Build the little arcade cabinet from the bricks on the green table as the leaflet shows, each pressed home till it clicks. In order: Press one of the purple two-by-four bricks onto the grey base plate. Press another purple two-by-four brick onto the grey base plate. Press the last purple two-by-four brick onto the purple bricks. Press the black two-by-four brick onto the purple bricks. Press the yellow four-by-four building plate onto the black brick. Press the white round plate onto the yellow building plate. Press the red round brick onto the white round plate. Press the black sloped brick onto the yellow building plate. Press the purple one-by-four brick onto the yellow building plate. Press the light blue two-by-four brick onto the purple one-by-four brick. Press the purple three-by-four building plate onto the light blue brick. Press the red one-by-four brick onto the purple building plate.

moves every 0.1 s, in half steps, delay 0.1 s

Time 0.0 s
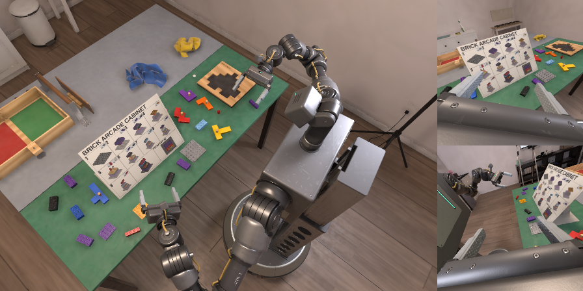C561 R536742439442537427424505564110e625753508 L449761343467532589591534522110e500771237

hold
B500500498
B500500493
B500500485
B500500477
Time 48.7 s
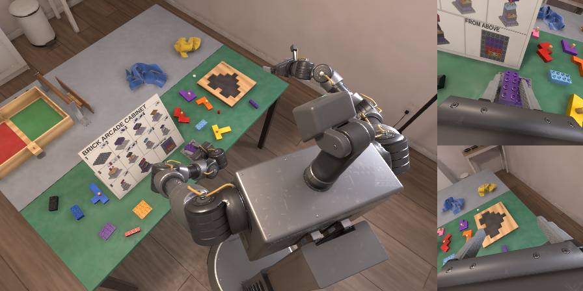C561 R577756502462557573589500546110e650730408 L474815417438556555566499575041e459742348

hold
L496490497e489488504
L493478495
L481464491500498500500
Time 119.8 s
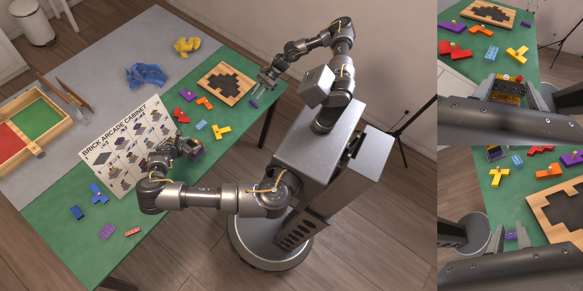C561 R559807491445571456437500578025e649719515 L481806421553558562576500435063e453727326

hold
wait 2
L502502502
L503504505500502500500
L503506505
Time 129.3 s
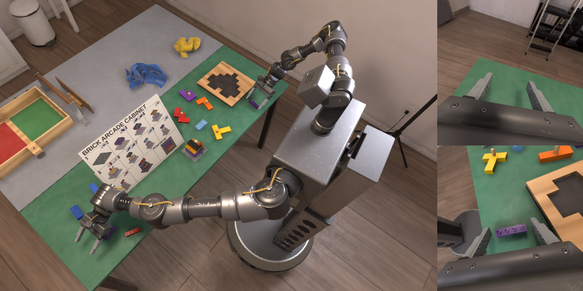C561 R559821492445571455437500578084e641725517 L374807300452555431418500557073e456741316

R500498500500500500460
R500498500500500500460
R500500500500500500460
R500500500500500500460
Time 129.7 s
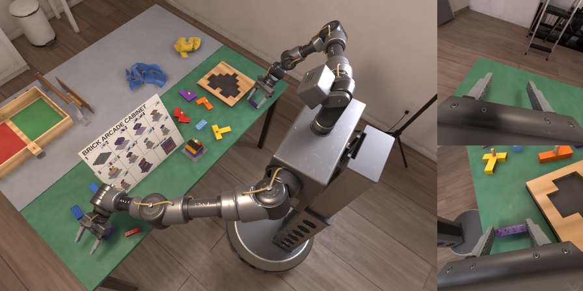C561 R559821492445571455437500578066e641725517 L374807300452555431418500557073e456741316

R500500500500500500490
R500500500500500500490
R500500498500500500490
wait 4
R495494495
R486486486
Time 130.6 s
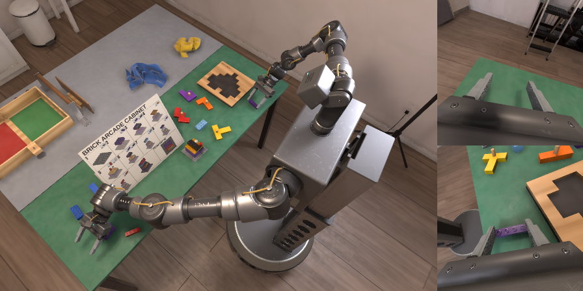C561 R559821491445571455437500578063e641725517 L374807300452555431418500557073e456741316

R472480473500498500500
R462476461 L500500500
R448472449500496500500
R439470439
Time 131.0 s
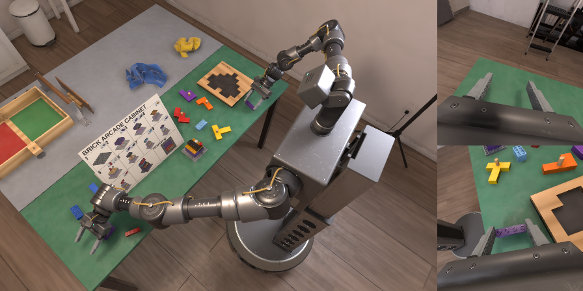C561 R552817485446571455436500577063e639725517 L374807300452554431418500557073e456741316

R432468432500496500500
R428468431
R427468429500496502500e420496505
R429468427500496502500
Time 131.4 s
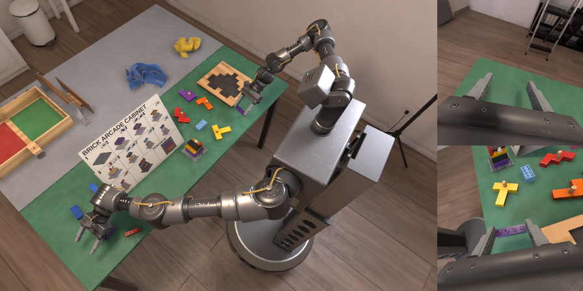C561 R537810470447571453434500575063e626726519 L374807300452555431418500557073e456741316

R429468427500496500500
R427468427500496500500
R427468429500496500500
R428466431500496500500
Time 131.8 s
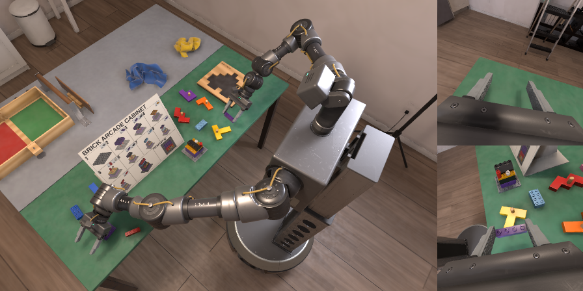C561 R521803455448571452432500573063e607725518 L374807300452555431418500557073e456741316

R426464431500496500500e403484476
R426464431500496500500e402480470
R426462433500496500500e405480464
R428462435500496500500e411478461
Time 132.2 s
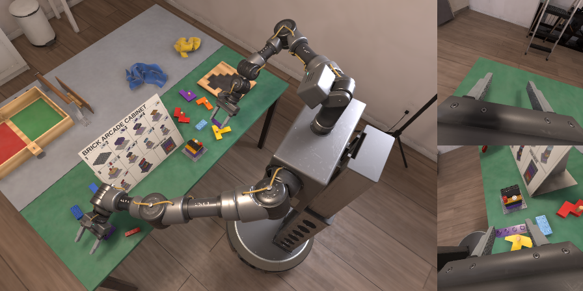C561 R505796440450571450430501571063e586722513 L374807300452555431418500557073e456741317

R426464435500496502500e416478458
R428470435500494502500
R428480435500494500500
R429496438500496500500
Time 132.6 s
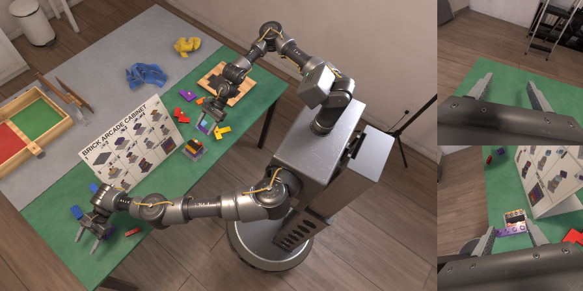C561 R489789426452571448427500568063e567718504 L374807300452555431418500557073e456741316

R436520445500498500500
R451542455500498500500
R466554470500498502500
R479560482
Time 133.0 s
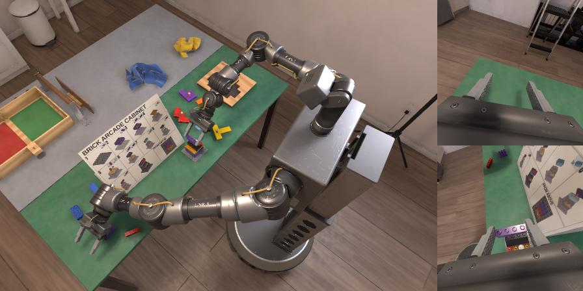C561 R476794415454571447425501566063e553721492 L373807300452555431418500557073e456741316

R489552492
R496540497
R500526500
R500512500
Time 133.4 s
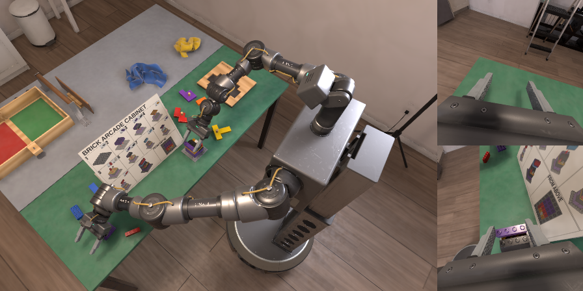C561 R474804413453570446425501566063e550730488 L373807300452555431418500557073e456741316

R500504500
hold
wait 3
R503502505
R507504507502498500500
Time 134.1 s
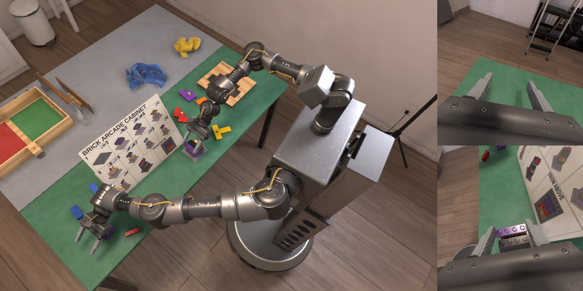C561 R474805413453570447425500566063e550731488 L373807300452555431418500557073e456741316

R507506505
R504506503
R500508500
R500506500
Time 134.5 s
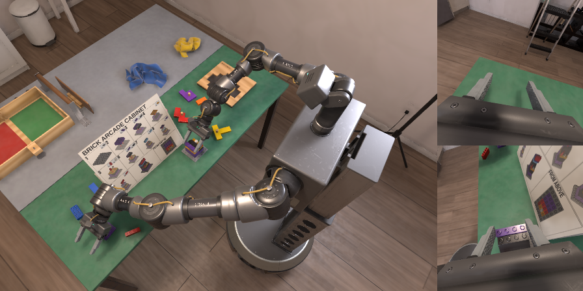C561 R475807414454571447424500566063e551731488 L374807300452555431418500557073e456741316

R500504502
hold
R502502500
R505504497
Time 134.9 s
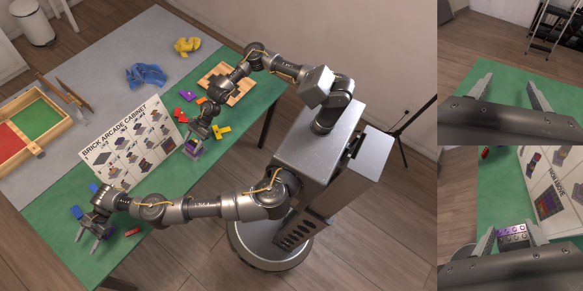C561 R475807414454571447424500565063e551732488 L374807300452555431418500557073e456741316

R502512498500500498500
R500520500503500496500
R500522502
hold
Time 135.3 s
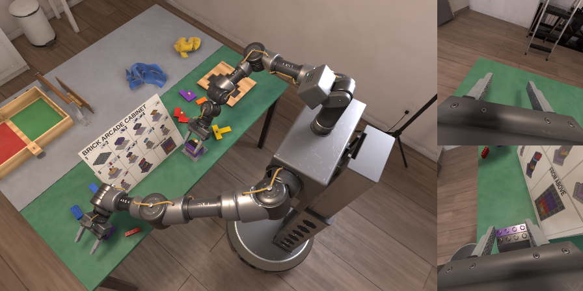C561 R475808414454571447424500566063e551733488 L374807300452554431418500557073e456741316

hold
R500508502500500498500
R500500500500500500510
R500498500
hold
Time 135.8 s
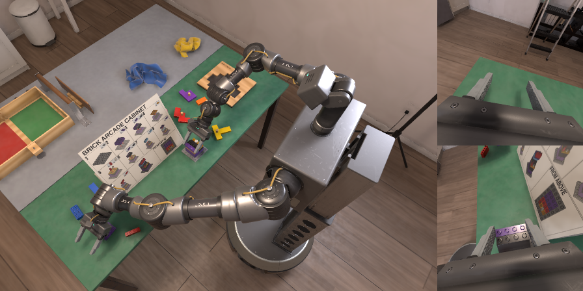C561 R475808414454571447424500566063e551733488 L374807300452555431418500557073e456741316

hold
hold
hold
hold
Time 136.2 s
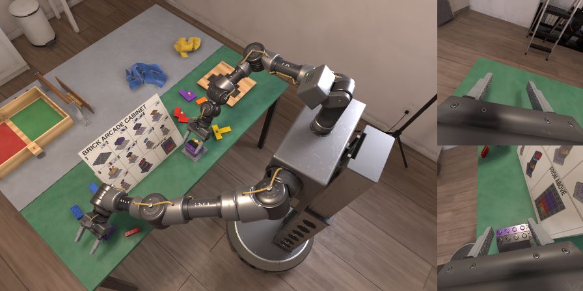C561 R475808414454571447424500566073e551732488 L374807300452555431418500557073e456741316

R500488502
R501474504500502500500
R500460510500508500500e504468513
R499452516500512500511
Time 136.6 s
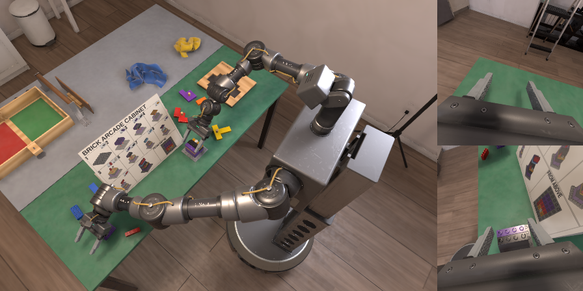C561 R475805415453571447425500566073e551731488 L373807300452555431418500557073e456741316

R497450528500518500500
R496456536500524500500
R495464546500530500500
R496476552500534500500
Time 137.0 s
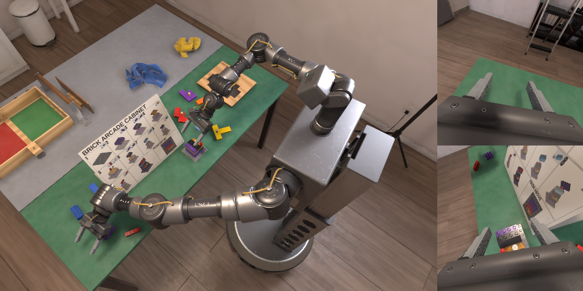C561 R474794421446571455437500577084e554724493 L373807300452555431418500557073e456741316

R497488552500536500500
R497496554500536500500
R497500554500536500500
R497502554500536500500
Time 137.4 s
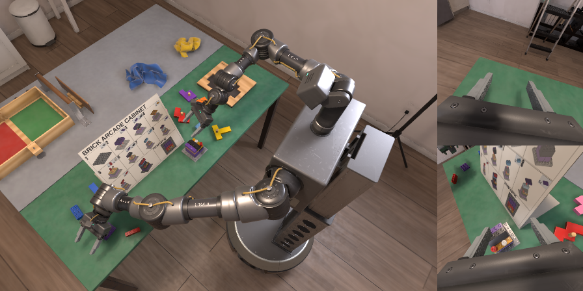C561 R473792433436571471459500591084e558722497 L374807300452555431418500557073e456741316

R497504552500536500500
R499506553500536500500
R500508551502536500500
R502508549502536500500e496498497
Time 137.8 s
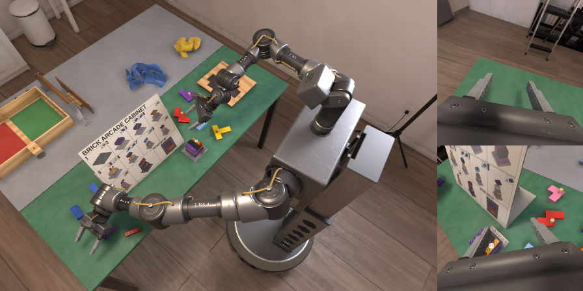C561 R473793444430571489485501599084e560723499 L374807300452555431418500557073e456741316

R503508545500536500500e493500493
R505508543500536500500e491502492
R508510540500536500500e488506488
R510510536500538500500e481504483
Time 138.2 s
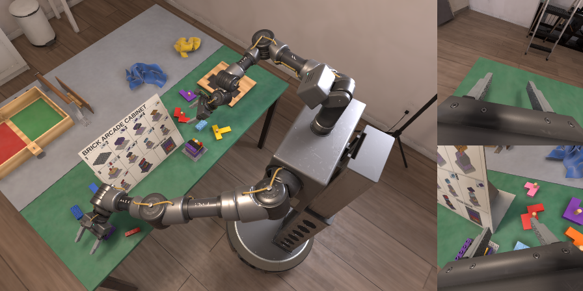C561 R474795454430571508512501599084e559723498 L374807300452555431418500557073e456741317

R516512529502538500500e474508475
R519512521502536498500
R522516514500536498500
R525520506500536500500
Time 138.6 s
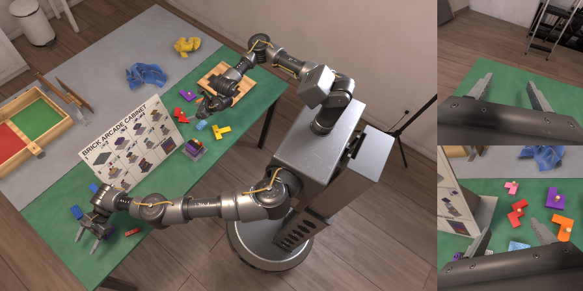C561 R478798460435571527539500592084e555725494 L374807300452555431418500557073e456741316

R529530497502534500500e453518444
R532536491502532498500e448512435
R528542490502528498500e454512436
R524548492502522498500e463512443
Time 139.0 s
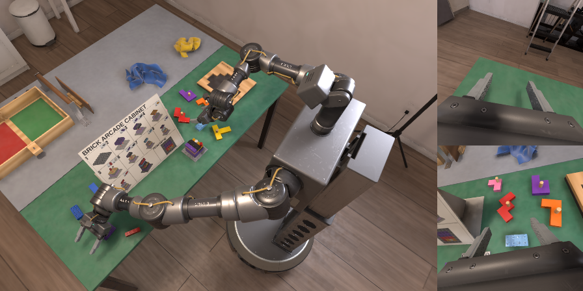C561 R484804459443571542560500580084e546729483 L373807300452555431418500557073e456741316

R517546493500516500500e471504455
R511536498500510500500e479496468
R504520499e485492477
R502512498e492494489
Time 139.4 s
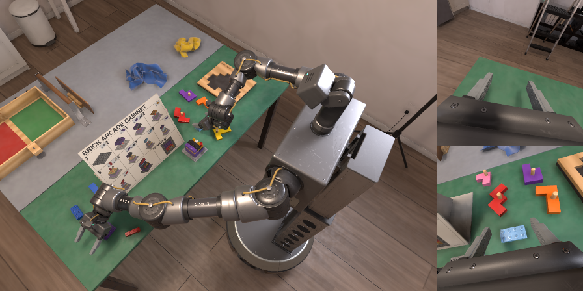C561 R487813458448570548568500574084e540730474 L373807300452555431418500557073e456741317

Re497496495
hold
hold
hold
R500510500
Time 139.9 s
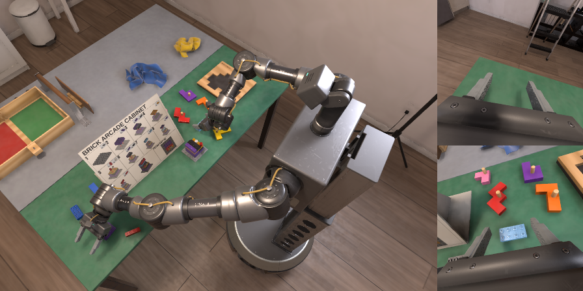C561 R487814458448571548568500574084e539729472 L373807300452555431418500557073e456741316

R500522500
R500532500
R502534500
R502526500
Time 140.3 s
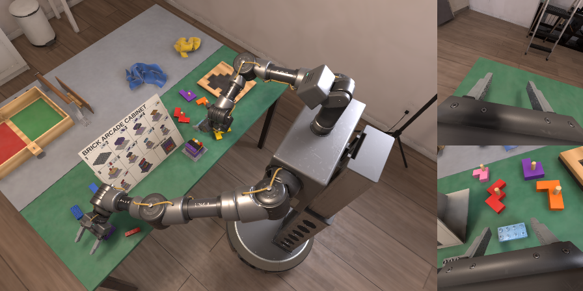C561 R486818458448571548568500574084e539732472 L373807300452555431418500557073e456741316

R500514500
hold
hold
hold
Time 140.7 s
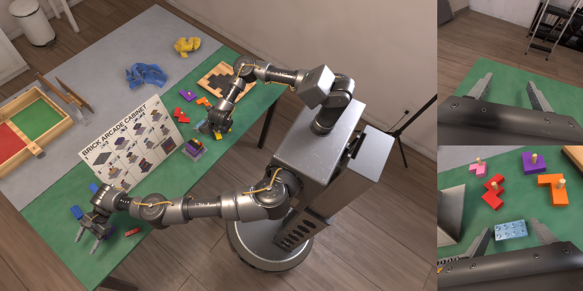C561 R487822458448571548568500574084e539735472 L373807300452555431418500557073e456741316

R500500500500502500460
R500500500500502500460
R500500498500500500460
R502500500500500500460
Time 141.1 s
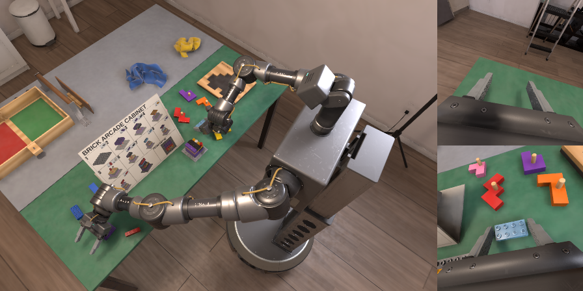C561 R486822458448571548568500573065e539735471 L373807300452555431418500557073e456741316

R502500500500500500490
R500500500500500500490
R500500500500500500490
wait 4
R498492498500496500500
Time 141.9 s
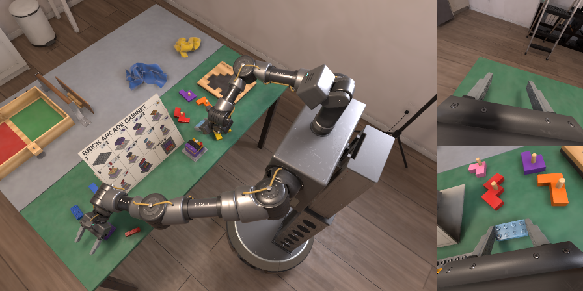C561 R487822458448571548568500573063e539735471 L374807300452555431418500557073e456741316

R497482495500492500500
R491476490500486500500
R488472486500480500500
R483470481500474500500
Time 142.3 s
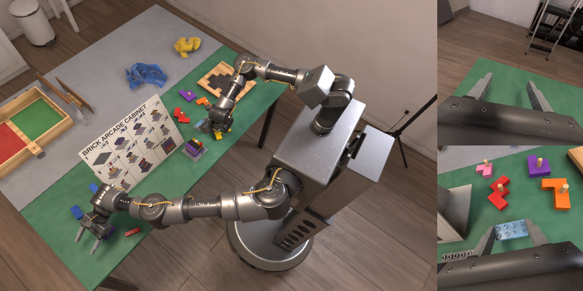C561 R485818457445571544562500578063e540732473 L373807300452555431418500557073e456741316

R480470476500468500500
R480470472498464500500
R481470470498462500500e512444528
R481470470500460500500e514448525
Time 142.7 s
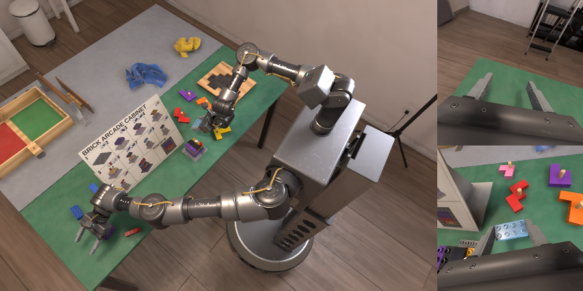C561 R481812451436571530542500591063e542724478 L373807300452555431418500557073e456741316

R481470468500460500500e523468532
R483470469498462500500e530486541
R485470467498462500500
R487472467498462502500
